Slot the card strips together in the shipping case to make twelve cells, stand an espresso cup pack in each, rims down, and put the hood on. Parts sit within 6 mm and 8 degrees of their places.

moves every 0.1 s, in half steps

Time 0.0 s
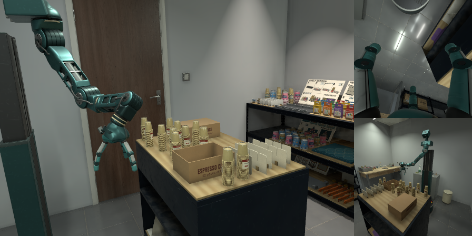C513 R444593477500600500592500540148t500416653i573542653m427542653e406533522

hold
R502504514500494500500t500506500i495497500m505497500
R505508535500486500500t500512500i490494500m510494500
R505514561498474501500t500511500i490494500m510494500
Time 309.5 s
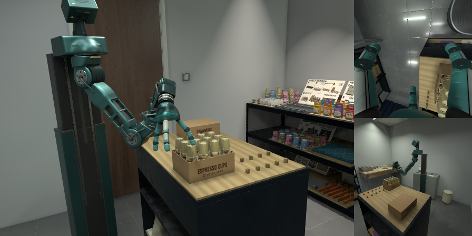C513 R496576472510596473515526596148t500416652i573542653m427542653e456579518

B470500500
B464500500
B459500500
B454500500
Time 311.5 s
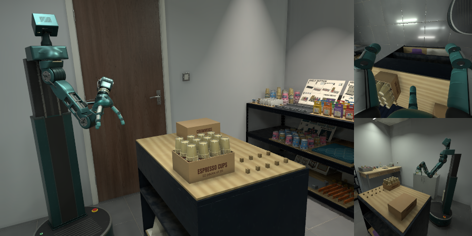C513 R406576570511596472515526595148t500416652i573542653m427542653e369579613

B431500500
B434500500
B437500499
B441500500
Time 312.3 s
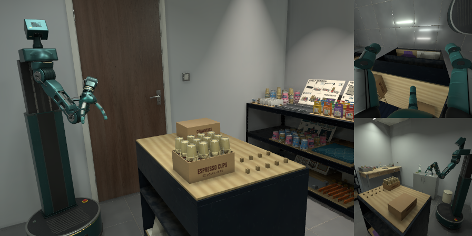C513 R374575605511595472515526595148t500416652i573542653m427542653e336579650

B466500500
B471500500
B477500500
B483500500
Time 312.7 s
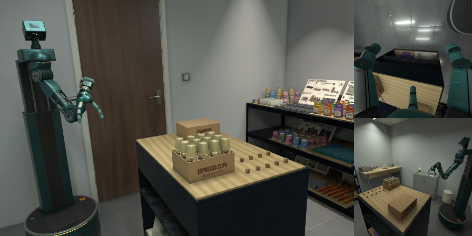C513 R367576614511596472515526595148t500416652i573542653m427542653e328579659

B490500500
hold
B499500504
B500500511
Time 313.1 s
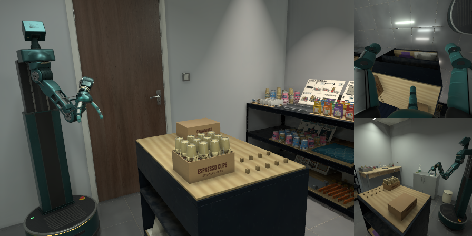C513 R366576615511596473515526595148t500416652i573542653m427542653e326579661

B500500521
B500500529
R500500504 B500500537
B500500545
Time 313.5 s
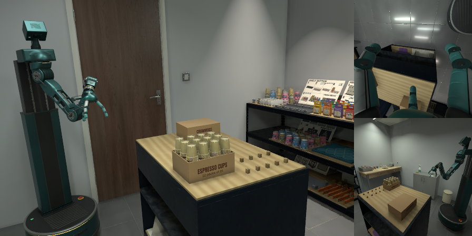C513 R373576625513596474506526596148t500416652i573542653m427542653e328579666

B500500552
B500500559
R501500502 B500500565
B500500570
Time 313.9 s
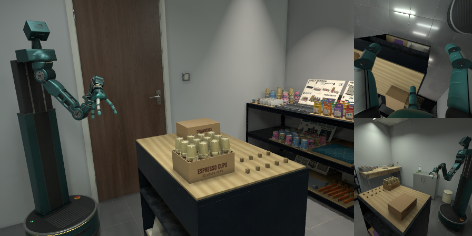C513 R382576642517596476492526596148t500416652i573542653m427542653e332579677

R501498502500498500500 B500500575
B500500579
B500500582
B500500584
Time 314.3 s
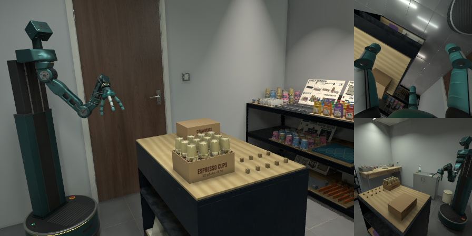C513 R391576674522596481467526591148t500416652i573542653m427542653e334579693

B500500586
B500500588
B500500588
B500500586
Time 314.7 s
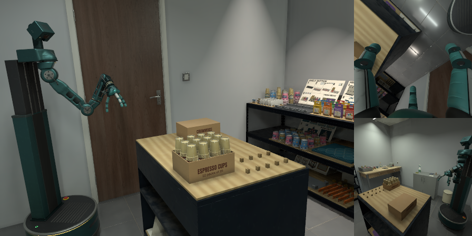C513 R392576703526596486448526581148t500416652i573542653m427542653e332579711

B500500584
B500500581
B500500578
B500500574
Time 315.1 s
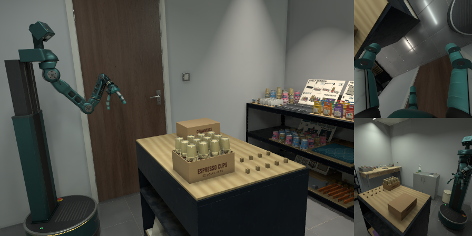C513 R385576737529596494429526565148t500416652i573542653m427542653e326579727

B500500569
B500500563
B500500556
B500500549
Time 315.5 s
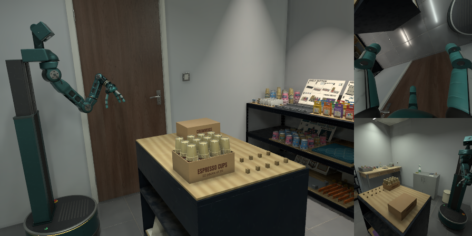C513 R377576756529596498419526553148t500416652i573542653m427542653e319579738

B500500542
R501500497 B500500534
B500500526
B500500518
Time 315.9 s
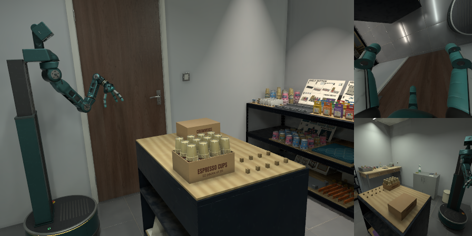C513 R370576768529596502414526544148t500416652i573542653m427542653e314579744

R501500497500502500500 B500500509
B502500503
B506500500
B512500499
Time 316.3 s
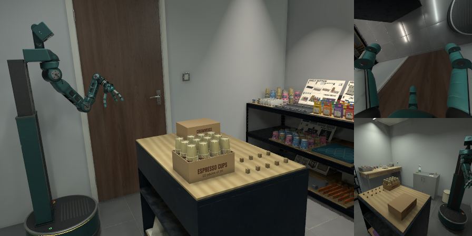C513 R370575769530596502414526543148t500416652i573542653m427542653e314579745

B519500499
B526500499
B532500500
B537500500
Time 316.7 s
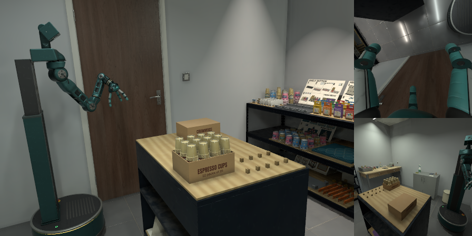C513 R380576774529596502414526543148t500416652i573542653m427542653e323579749

B543500500
B548500500
B553500500
B558500500
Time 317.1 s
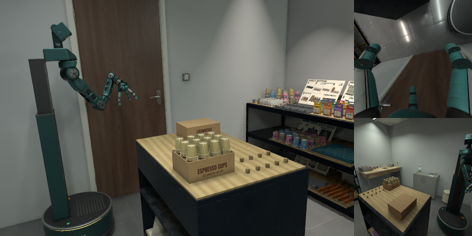C513 R399576782530596502414526543148t500416652i573542653m427542653e341579757

B562500500
B565500500
B569500500
B572500499
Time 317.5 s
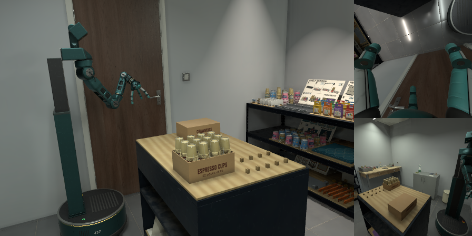C513 R424575794530596502414526543148t500416652i573542653m427542653e365579769

B574500499
B575500500
B577500500
B577500500
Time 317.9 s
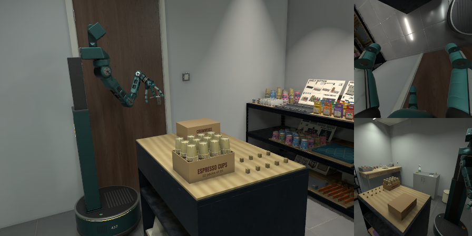C513 R450576805529596502414526544148t500416652i573542653m427542653e394579781

B577500500
B576500500
B576500500
B574500499
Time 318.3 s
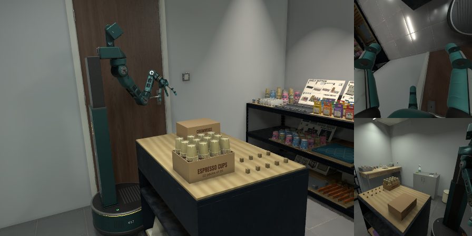C513 R482576820529596502414526544148t500416652i573542653m427542653e423579795

R500500500 B572500500
B569500500
B566500500
B563500499
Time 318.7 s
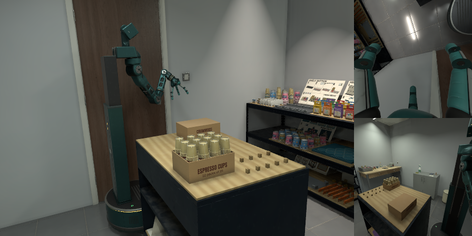C513 R508576832529596502414526544148t500416652i573542653m427542653e449579807

B559500500
B554500500
B549500500
B544500500
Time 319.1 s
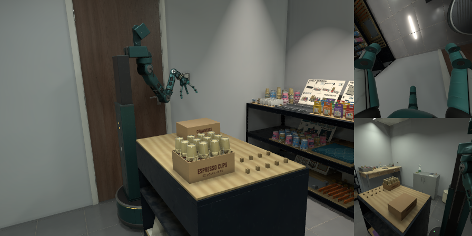C513 R526576840529596501414526544148t500416652i573542653m427542653e470579816

B539500500
B533500500
B526500500
B520500500
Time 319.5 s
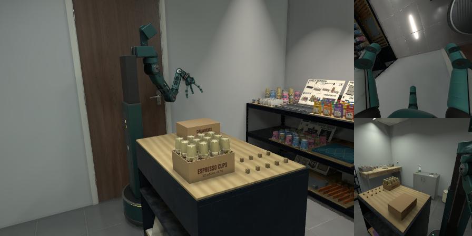C513 R540576846529596501414526544148t500416652i573542653m427542653e483579822

B514500500
B508500500
hold
hold
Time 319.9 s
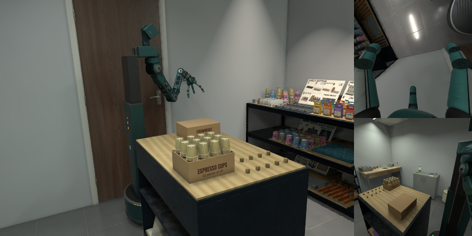C513 R543576847529596501414526544148t500416652i573542653m427542653e487579824

hold
R504500479500506500500
R513502455499512498500
R520504426499520498500
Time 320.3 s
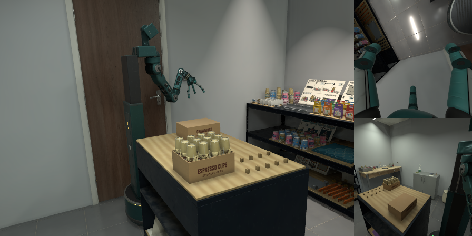C513 R544576841530595500417527548148t500416652i573542653m427542653e487579822

R524506406498524496500
R528504394498528496500
R527504392498530496500
R527504392499530498500
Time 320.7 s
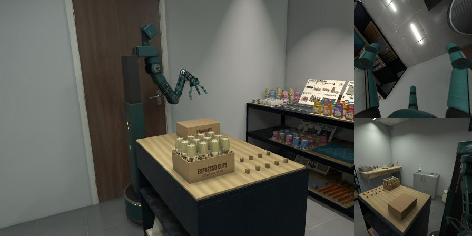C513 R549577819532595493429528564148t500416652i573542653m427542653e491582813

R529506391499530498500
R530506390500530500500
R529506391501532502500
R529504391501532502500
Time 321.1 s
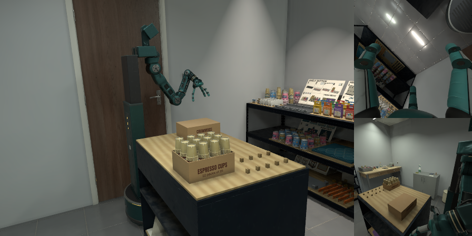C513 R555578796529595487444527579148t500416652i573542653m427542653e496583803

R529504391501532502500
R529504391502532504500
R529504391502532505500
R529504391504532505500
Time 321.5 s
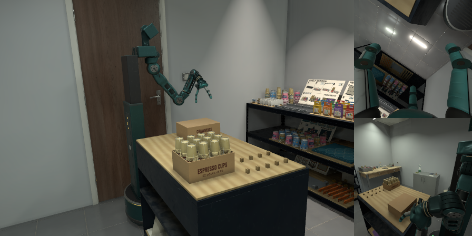C513 R561579773522596484463524590148t500416652i573542653m427542653e502581792

R530504390506534504500
R529504391509534505500
R529504391509534505500
R529504391509532505500
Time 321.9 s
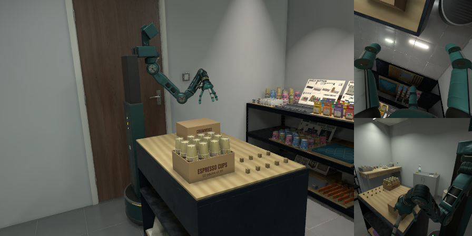C513 R567580751514598486485517597148t500416652i573542653m427542653e510576780

R528504394510532507500
R526504397510534507500
R525502399511536506500
R526502401511534506500
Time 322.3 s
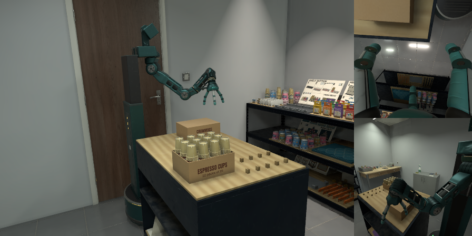C513 R572581729506599491509508599148t500416652i573542653m427542653e518567766

R525502404511534506500
R523504413511530506500
R520502426511526504500
R516502447505520502500
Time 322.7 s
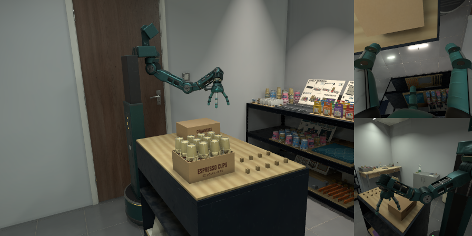C513 R576582712500600499529501596148t500416652i573542653m427542653e524552753

R511500465503512501500
R504500485503506501500
R502498495
hold
